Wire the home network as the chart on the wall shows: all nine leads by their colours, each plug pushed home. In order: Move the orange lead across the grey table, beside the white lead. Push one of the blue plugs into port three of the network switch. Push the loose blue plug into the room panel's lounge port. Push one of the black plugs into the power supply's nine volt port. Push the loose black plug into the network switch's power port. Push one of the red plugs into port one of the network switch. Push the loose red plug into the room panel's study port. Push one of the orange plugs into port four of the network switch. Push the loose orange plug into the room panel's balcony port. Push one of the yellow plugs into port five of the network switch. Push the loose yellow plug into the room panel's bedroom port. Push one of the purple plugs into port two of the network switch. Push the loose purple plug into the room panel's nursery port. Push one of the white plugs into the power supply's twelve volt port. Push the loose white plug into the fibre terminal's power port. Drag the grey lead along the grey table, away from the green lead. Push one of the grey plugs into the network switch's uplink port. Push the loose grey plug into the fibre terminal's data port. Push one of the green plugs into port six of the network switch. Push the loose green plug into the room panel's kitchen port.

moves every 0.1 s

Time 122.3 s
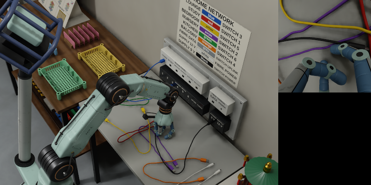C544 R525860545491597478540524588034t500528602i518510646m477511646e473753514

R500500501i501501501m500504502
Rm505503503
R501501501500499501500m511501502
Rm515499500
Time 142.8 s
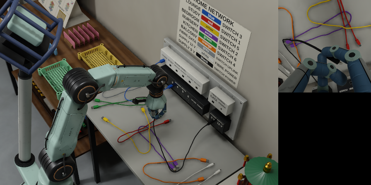C544 R516816538502600504538496593012t500528602i507498642m494498642e447729493

R492450482509512496500
R491450481509513496500
R492450481509514495500
R496453483509516494500
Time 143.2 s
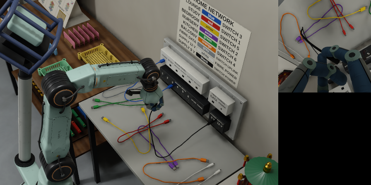C544 R512794530512598517555480581012t500528602i507498642m494498642e430724483

R506472491508519494500
R517495502505520496500
R526518513502515499500
R530533520499510501500
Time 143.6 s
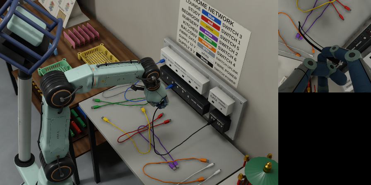C544 R521795532520596518572473564012t500528602i507498642m494498642e429723482

R530539522497506502500
R530541522497504503500
R530540522497503503500
R530539521497503503500
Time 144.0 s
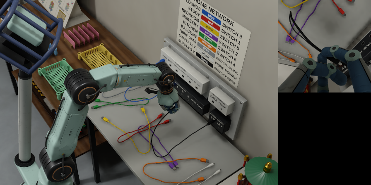C544 R534812542516598512577480560012t500528602i507498642m494498642e448729492

R530538522498502503500
R531539523498502502500
R533538523498502502500
R532535522498501502500
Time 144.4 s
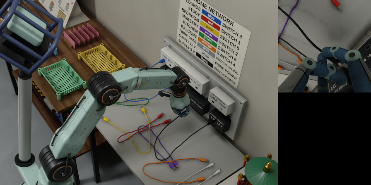C544 R548828551512599508580486558012t500528602i507498642m494498642e466742503

R531532522498501502500
R529528521499501501500
R524521517
R516513512
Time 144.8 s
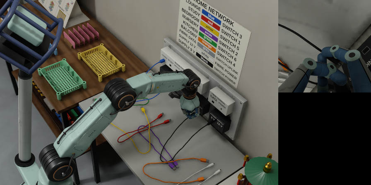C544 R559839560510599506581488557012t500528602i507498642m494498642e480758512

R508506506
R503502502500500500500
hold
hold
hold
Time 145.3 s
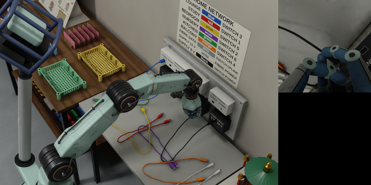C544 R561840561510599506581488558012t500528602i507498642m494498642e482761513

R500498501500498500500
R502497503500496500500
R503498504500495500500
R503498504500495500500
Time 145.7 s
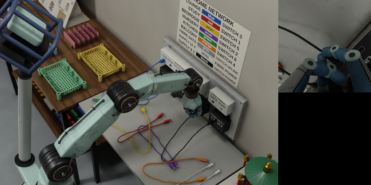C544 R562839562510599507578488561012t500528602i507498642m494498642e483762513

R503500503
R504501502
R505502501
R504501501
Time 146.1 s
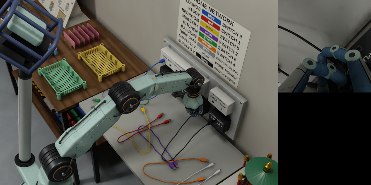C544 R563839563510599507576488563012t500528602i507498642m494498642e484765514

R503500501
R502496501
R501494501502500498500
R501494502503500496500
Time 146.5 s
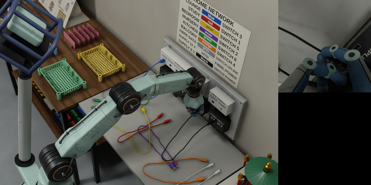C544 R564838563510599508576487563013t500528602i507497641m494497642e484764514

R501494502504501495500
R501494502504501495500
R502496502506501492500
R503498503509502489500
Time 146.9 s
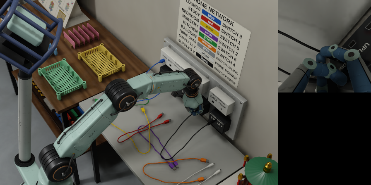C544 R564837564519597514576477561015t500528602i508495641m494495641e480758512

R503498503510502488500
R504498503510502488500i483502491m512505496
R504498503509502488500
R505499503509502487500i484504492m512507497
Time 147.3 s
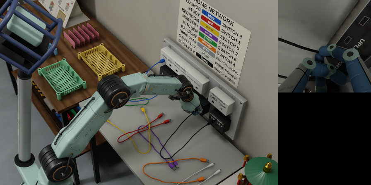C544 R565837564533591524573459555017t500528602i508493640m493492641e474750508

R505499504510502487500i484505492
R506499505509502488500i484506493m512509498
R507498505506502491500
R507499505
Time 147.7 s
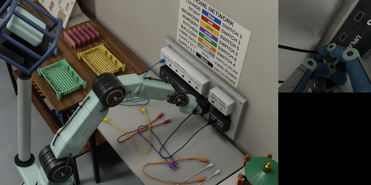C544 R566836565549580534565441547019t500528602i508491639m493490640e470746506

R508498505502500498500
R509498506
R500501501500500500500
R499501500500500499500
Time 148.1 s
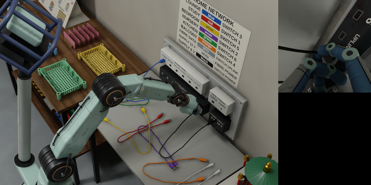C544 R566836565549580534565440547019t500528602i508491639m493490640e470746506

Ri483506493m513509498
Ri483503492m513507497
Ri483503491
hold
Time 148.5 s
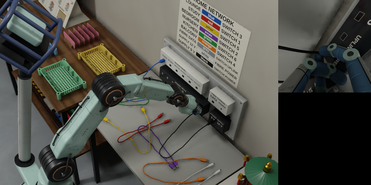C544 R566836565549580534565440547018t500528602i508492640m493492640e470745505

R502499502501501499500
R499499500502501498500
R497499498
R495500496
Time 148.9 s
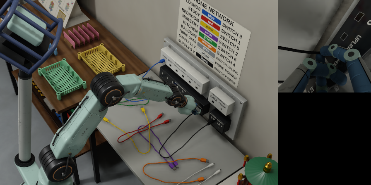C544 R565836564551579535564438545015t500528602i508495641m493495642e469744505

R495500497500500500500
R496499498
R498499499
hold
hold
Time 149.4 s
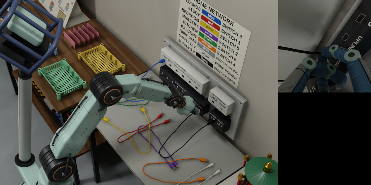C544 R564836563551579535564439546014t500528602i507497641m492500644e468743504

Ri511506503m489506501
Ri511506500m489506499
Ri511506499
Ri513509502m488508501
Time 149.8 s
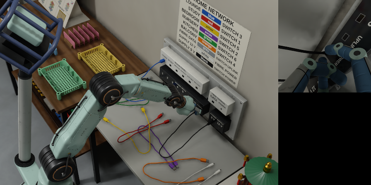C544 R564836563551579535564438545025t500528602i516502641m484504644e468743504

Ri505508504m496506502
Ri501506505m500504503
Ri497503503
Rm503500501
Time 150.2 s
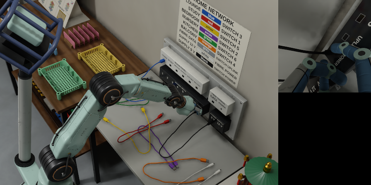C544 R564836563551579535564438546033t500528602i520510646m480510646e468743504

Ri498501501
hold
hold
R494493496
R486485490
